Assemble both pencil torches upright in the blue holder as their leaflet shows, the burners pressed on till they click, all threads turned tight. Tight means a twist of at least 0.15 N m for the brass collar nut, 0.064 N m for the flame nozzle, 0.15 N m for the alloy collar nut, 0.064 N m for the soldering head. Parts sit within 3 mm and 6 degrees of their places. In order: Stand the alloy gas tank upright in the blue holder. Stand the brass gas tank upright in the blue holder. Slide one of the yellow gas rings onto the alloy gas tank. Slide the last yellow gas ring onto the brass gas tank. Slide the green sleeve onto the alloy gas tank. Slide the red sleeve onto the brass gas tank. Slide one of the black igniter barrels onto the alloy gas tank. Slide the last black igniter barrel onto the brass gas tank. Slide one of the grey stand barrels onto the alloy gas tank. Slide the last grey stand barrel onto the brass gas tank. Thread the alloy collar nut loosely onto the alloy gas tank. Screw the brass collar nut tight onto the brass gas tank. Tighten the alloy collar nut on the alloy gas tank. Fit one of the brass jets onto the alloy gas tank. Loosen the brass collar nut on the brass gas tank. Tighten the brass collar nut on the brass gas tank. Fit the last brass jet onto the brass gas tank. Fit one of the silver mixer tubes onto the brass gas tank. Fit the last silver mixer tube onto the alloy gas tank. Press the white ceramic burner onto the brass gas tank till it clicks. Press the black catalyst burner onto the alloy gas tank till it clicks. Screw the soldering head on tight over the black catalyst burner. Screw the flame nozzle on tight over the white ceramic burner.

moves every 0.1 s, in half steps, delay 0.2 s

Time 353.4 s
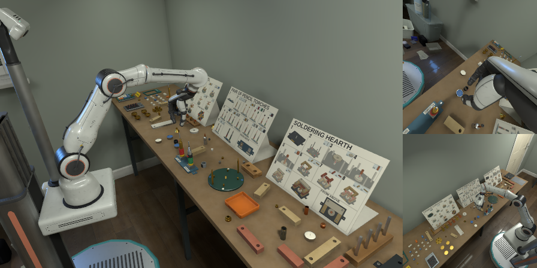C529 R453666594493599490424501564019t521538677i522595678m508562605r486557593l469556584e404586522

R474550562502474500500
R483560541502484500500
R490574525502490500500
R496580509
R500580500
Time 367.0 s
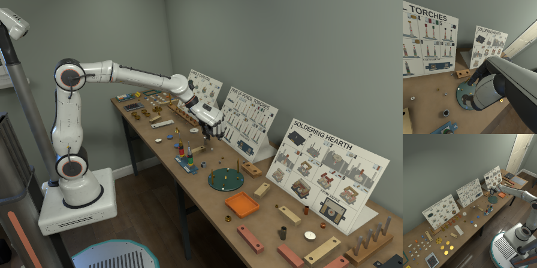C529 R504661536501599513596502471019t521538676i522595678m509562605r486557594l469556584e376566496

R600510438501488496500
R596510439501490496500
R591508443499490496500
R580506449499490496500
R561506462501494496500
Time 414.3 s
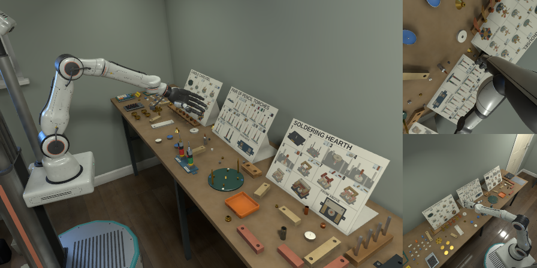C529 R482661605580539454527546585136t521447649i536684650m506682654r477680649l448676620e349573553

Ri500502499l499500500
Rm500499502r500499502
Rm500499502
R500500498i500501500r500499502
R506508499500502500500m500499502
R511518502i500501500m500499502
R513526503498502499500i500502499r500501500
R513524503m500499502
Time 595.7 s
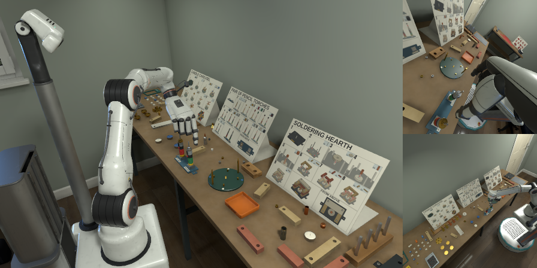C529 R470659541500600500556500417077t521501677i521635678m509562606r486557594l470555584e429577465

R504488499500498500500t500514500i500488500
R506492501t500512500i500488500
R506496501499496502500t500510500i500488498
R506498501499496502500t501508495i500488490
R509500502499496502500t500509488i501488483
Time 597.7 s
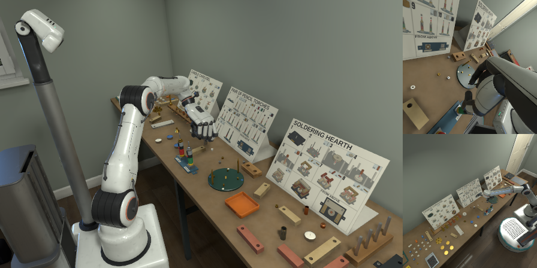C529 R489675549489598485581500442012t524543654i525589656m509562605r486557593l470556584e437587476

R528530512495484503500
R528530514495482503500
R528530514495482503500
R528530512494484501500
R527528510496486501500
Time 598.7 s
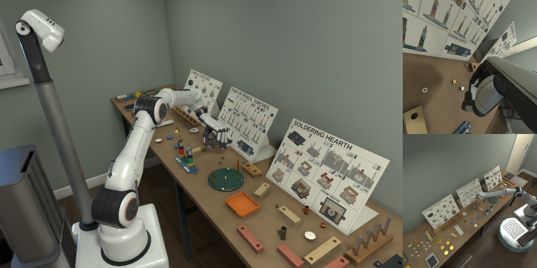C529 R505692556489594468595500469013t524542655i525591656m509562605r486557594l470555584e445603488

R511522503498492499500
R507520502500496500500
R507518502500496500500
R507518502498496500500
R504518501
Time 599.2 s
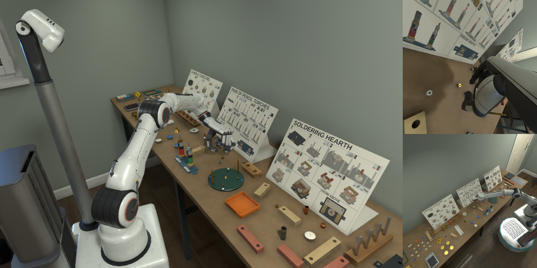C529 R509699558491593464597500477013t524542655i524591656m509562605r486557594l470555584e447607490

R502516500500498500500
R500514498
R500512498
R500512498
hold
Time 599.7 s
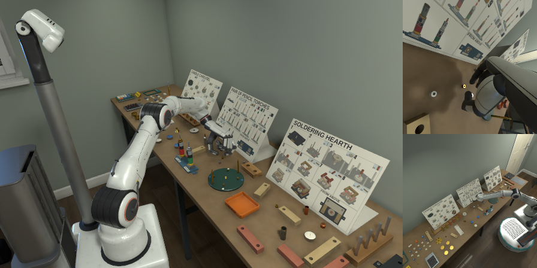C529 R510703558492593463598500478013t524542655i524591656m509562605r486557594l470555584e447610491

hold
hold
hold
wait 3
R506504499t500502500
R512510497t500505499i500497499m500500499r500500499l500500499
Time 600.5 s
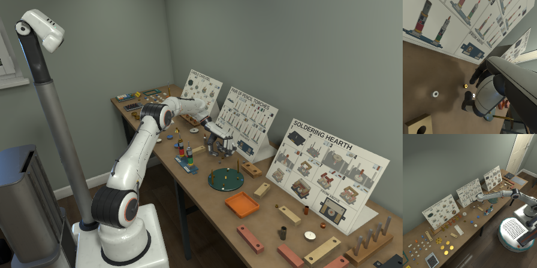C529 R510705558492593463598500478013t524542655i524591656m509562605r486557594l470555584e447610492

R512512497t500503500i500498500m500500501r499500500l500500501
R506512499t500503499i500497499m500500499l500500499
R500508498t501506497i501493497m500500496r500501496l500501497
Rt500499500i500499500m500500501r501500500l501500500
Rt500501500i500497500m500500501r500500499l501500500
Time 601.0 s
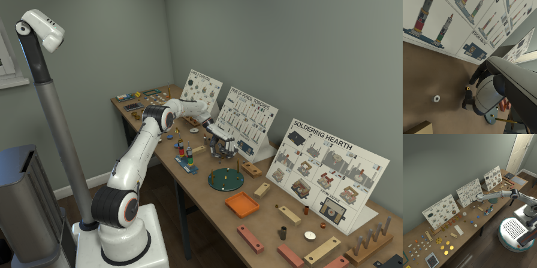C529 R512708558492593463598500478006t525547653i525588655m509561603r486557593l470556583e449613493

Rt499496502i499503502m500500503r500500503l500500502
Rm500501501l500500501
hold
hold
Rt500506500i500495500
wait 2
Ri500495500
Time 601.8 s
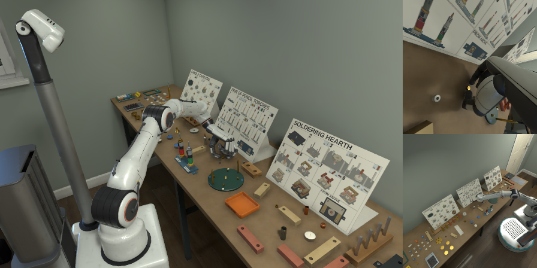C529 R512708558492593463598500478005t524548654i525587657m509562605r486557594l470555585e449613492

Rt500501500i500495500
Rt500502500i501495500
Rt500503500i501495500
Rt500500499i500499499r500500499
Rt500501499i500498498m500500497r500500496l500501497
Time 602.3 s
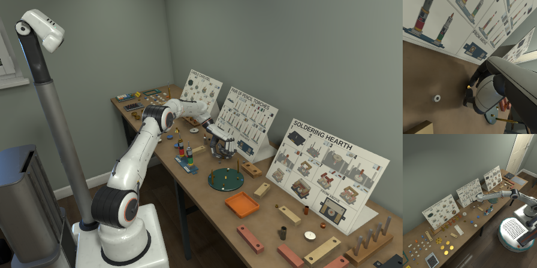C529 R512708558492593463598500478000t524552655i526581657m509562605r486557594l470555585e449613492

Rt501501499m500499495l501500496
R499494496t501503499i501497499m500500495r500500496l501501496
R499486496m500500495r500500496l501501496
R500474498m500500496r500500496
R500460498m500500496r500501497l500501497
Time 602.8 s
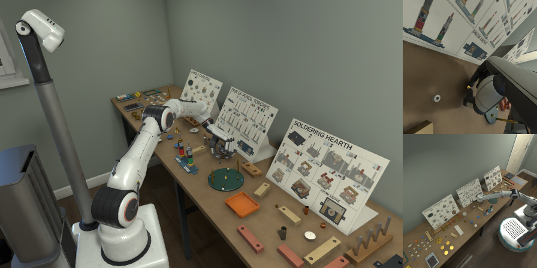C529 R512708558492593463598500478000t524552654i526579656m509561601r486557590l470556581e449613492

R499440496i500499500r499502498
R497416495m500501499r499502498
R487404497500494500500t500503501i500497501m499500510r500499508l500498507
R473410498500488500500
R454424499500478498500t500503501r500499507
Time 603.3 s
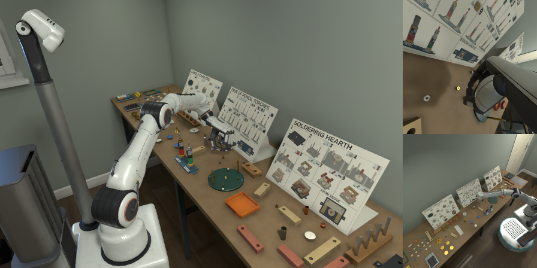C529 R512694558492593464598500478000t525555653i527577656m509562596r486559585l470558577e447607490

R437440503500468498500t500499500i500499500
R427456504498462500500t500502499i500497498m500500498r500500499l501500499
R453476501498476500500i500496498m500500496r500500496l501501497
Rm500500495l501501496
R501500498i500498499m500500495r500500496l501501496
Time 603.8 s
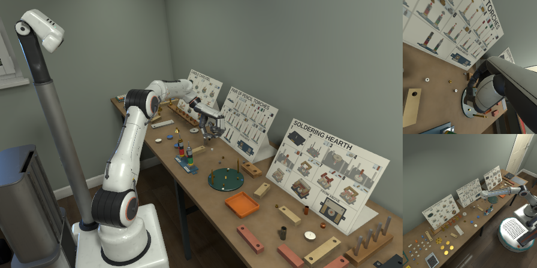C529 R499676559501593463600500502000t525556654i527575657m509561605r486557593l469555584e438591480

R501500498500500500500r500500497
R508516498t500499500i500502500m500500499r500500499l500500499
R520540497t500493500i500509500m500500503r500500503l500500502
R536568495500502502500t500489500i499513500m499502505l500499505
R546586495t500490500i499512500m499500503l500499505
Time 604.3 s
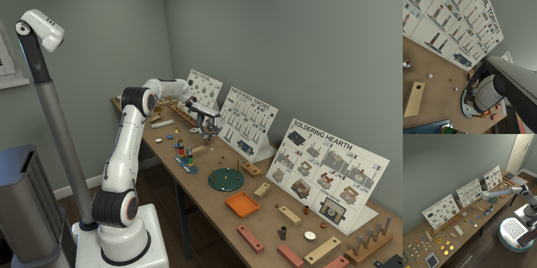C529 R498676559503593462600499506000t525556654i527575656m509562599r486557588l470557579e437590479

R549592496i498507500m500500503r500500503l500500503
R542584496502502500500i499502500l500500501
R526562498m501500502
R512544497
R501522498m500500501
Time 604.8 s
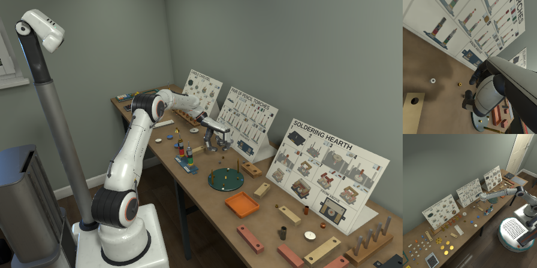C529 R510701558501592462600501504009t525545654i525589656m509562604r486557593l469556584e444600486

hold
hold
hold
R500498498
hold
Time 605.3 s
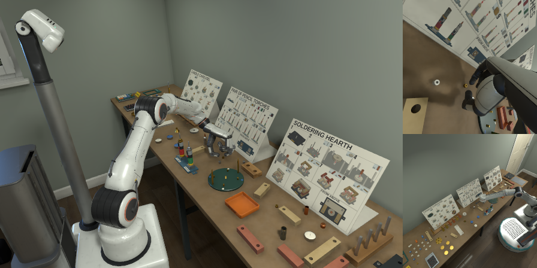C529 R511705558502593462600500504009t525545654i525589656m509562605r486557593l469556584e445601487

hold
R507502502
R514506505
R513512503
R504514499
R500510498
hold
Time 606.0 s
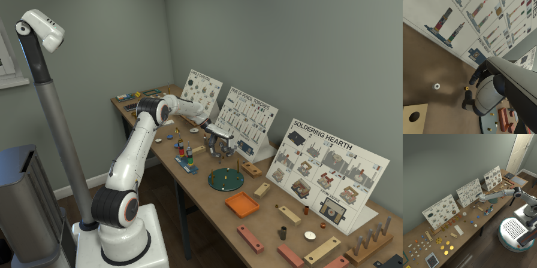C529 R513707559501593462600500504009t525545654i525589656m509562605r486557593l469556584e446604488

hold
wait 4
Rt500505500i500495500
hold
hold
R500498498t500502500i501495500
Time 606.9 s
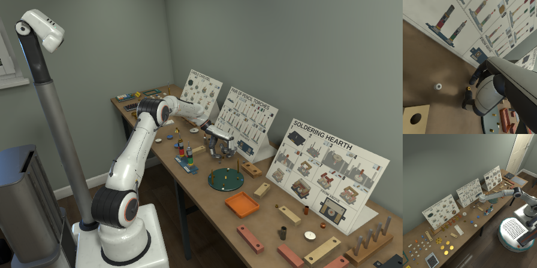C529 R513708559502593463600500504006t525547654i525587656m509562605r486557593l469556584e446604488

Rt500502500
Ri501495500
Rt500503500i500495500
Rt500499500i499500500
Rt500501499i500499499m500500499r500500499l501500499
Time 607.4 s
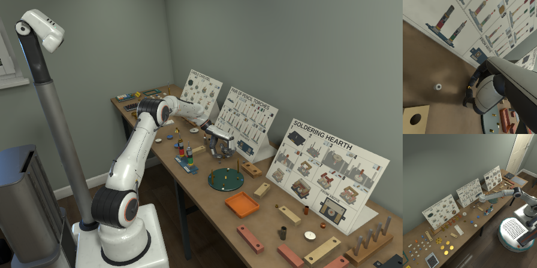C529 R513708560502593463600500504000t525551654i526581657m509562605r486557593l469556584e446604488

Rt500502499m500500496r500500496l501501496
R500494498t500503499i500497499m500500495
R500486498m500500495r500500496l501500496
R499476496m500500495r500500496l500500497
R497464497t500502500m500500496r499501496l500500497
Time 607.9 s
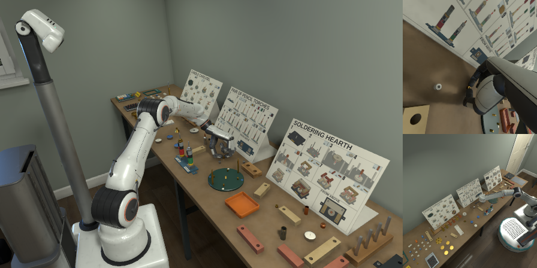C529 R513708560502593463600500504000t524551654i526580656m509562602r486557590l470557581e446604488

R491454496500496500500i500499500m500501496l500501497
R481452497500490500500m500500499r499502498l500501499
R465452498500482500500r500501500
R445450501500472500500i500498499
R426444502500464500500
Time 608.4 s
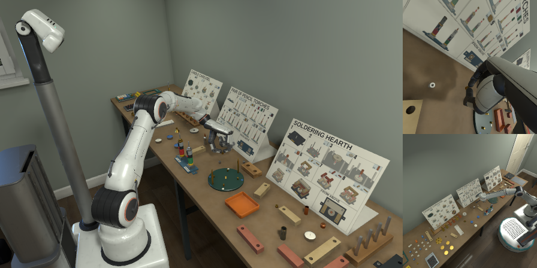C529 R512699559503593463600500508000t524553654i526578656m509563595r486558585l469557577e444598485

R412436501500458500500
R406432502500454500500t500502499
R408434502500454500500
R405432501499452502500t501503499i501497499m500501499r500501499
R405432501499452502500l501500499
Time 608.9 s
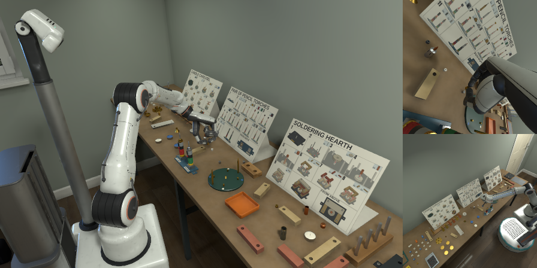C529 R490682561518593467588499547000t524553654i526578656m509562596r486558586l469558577e430578467

R410434502500454502500r500501498
R414436501500456502500i500497499m500500499
R424444500501462504500
R438456501501468504500
R459476500499478502500
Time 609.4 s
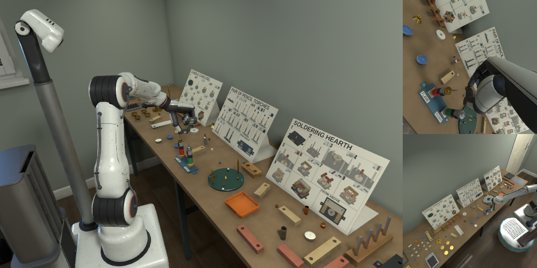C529 R466664562532592478559499580000t525553655i526578657m509563595r486559584l470558576e422568448

R475500500499486502500
R487518499
R496528499t500502499i500498499
R500526498500500502500m500500501r499500501l500500501
hold
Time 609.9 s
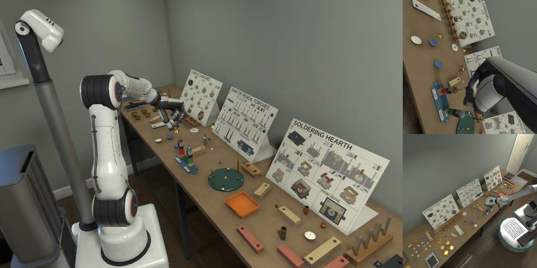C529 R457663563534592482546500589000t525553655i526578657m509563594r486559584l470558576e421567445

Rm500500502
R500498498
hold
hold
hold
hold
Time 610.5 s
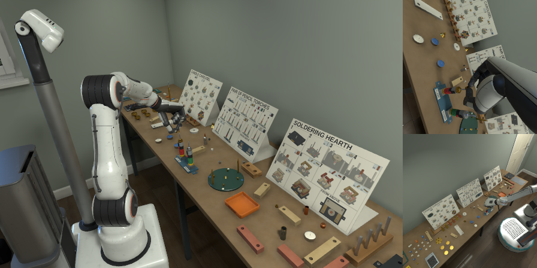C529 R457665563533593482546500589000t525553655i526578657m509563596r485559585l469558577e421567445

R501480498
R503462495
R507460488502502500500
R513472476500504500500
R522486462500508500500
R527494452500512500500
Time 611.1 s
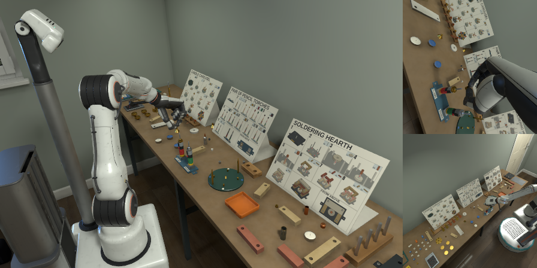C529 R458659562533593483547500588000t525553655i526578657m509563596r485559585l469558577e421567442

R530498447500512500500
R532498447500512500500
R531500449498512500500
R527504452498512500500
R522514462498510500500
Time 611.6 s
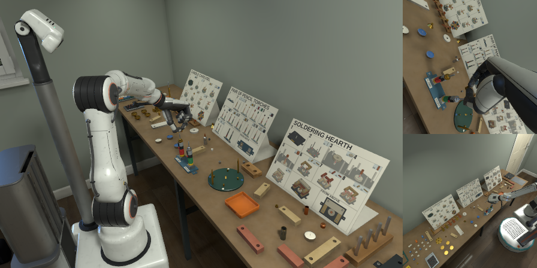C529 R466658548531593480556499583000t524553655i526578657m509563596r485559585l469558577e421565433

R515524476
R505532488500502498500
R501530496
R500518498
hold
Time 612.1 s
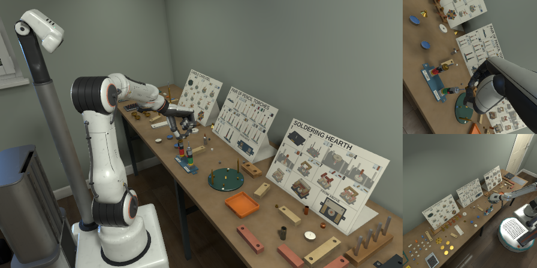C529 R469665541530593478561500580000t524553655i526578657m509563596r485559585l469558577e421564431

hold
hold
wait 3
R505498495509500504500
R508500492518500506500
R510498489520500507500
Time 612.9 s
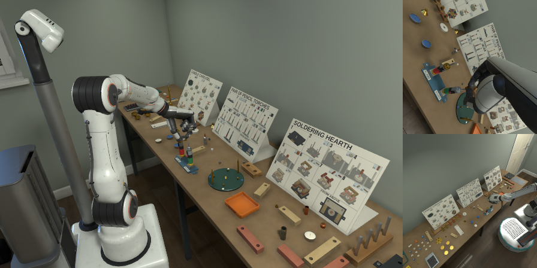C529 R470666541529594480560498580000t524553655i526578657m509563596r485559585l469558577e421564430

R506498492518500506500
R503498495511500503500
R501500498
hold
hold
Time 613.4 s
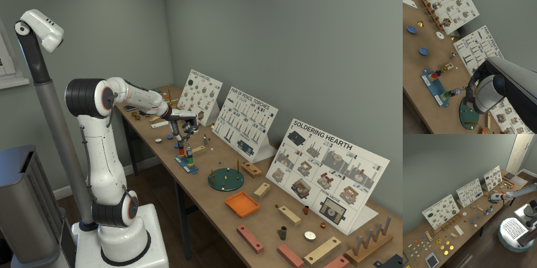C529 R471666541525596492561491579000t524553655i526578657m509563596r485559585l469558577e421563423

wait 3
R505502497
R509506496
R509506496
R508504498
hold
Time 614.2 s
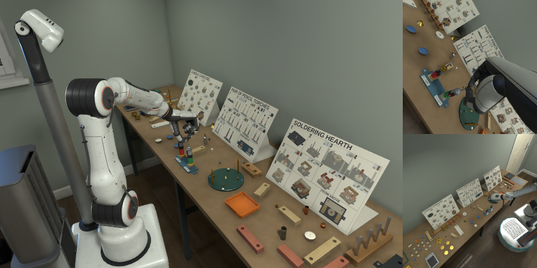C529 R472667541525596492561491579000t524553655i526578657m509563596r485559585l469558577e421563424

hold
hold
hold
hold
hold
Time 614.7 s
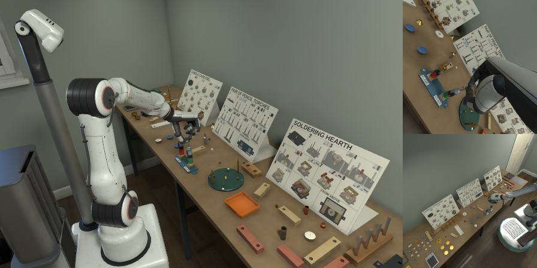C529 R473667541525596492561491579000t524553655i526578657m509563596r485559585l469558577e421563424

hold
R501500498
R502502500
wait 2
Ri500497498r500500501l501499501
hold
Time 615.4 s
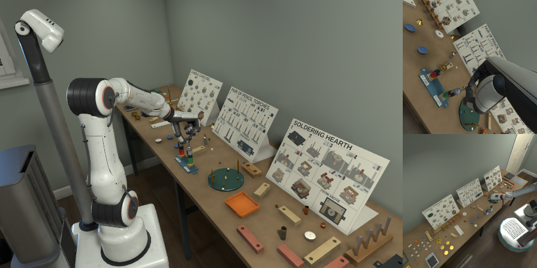C529 R473668541525596492561491579000t524553655i526578657m509563596r485559585l469558577e421563425

hold
hold
hold
R500502498
R498506499
hold
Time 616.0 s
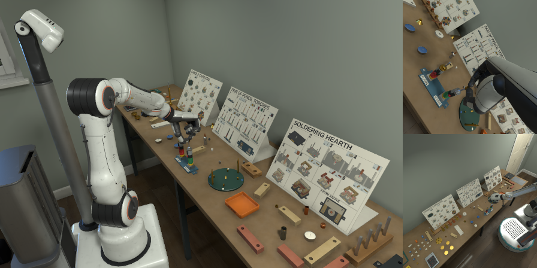C529 R473668541525596492561491579000t524553655i526578657m509563596r486559586l469557578e421563425

hold
hold
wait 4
R501508498
R501518496
R499522496
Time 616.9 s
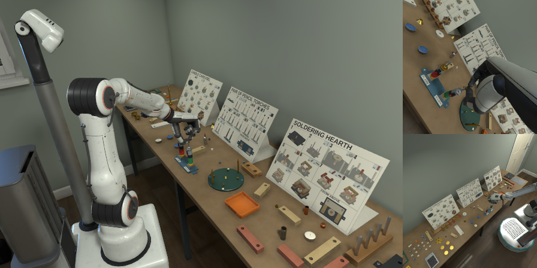C529 R473669541525596492561491579000t524553655i526578657m509563596r486559586l469557578e421564426

R500520498
R500518500
R500516498
hold
hold
